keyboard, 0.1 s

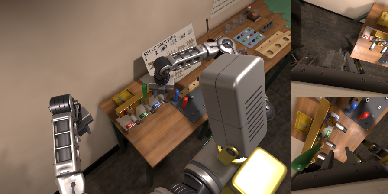R 52 802 559, -1 100 1, 100 1 -8, 36. L -255 700 311, 0 100 0, 72 0 70, 34. Base. Camera 1052, -2 82 57, 100 3 0

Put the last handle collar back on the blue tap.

R> d20 f8 w10 q3
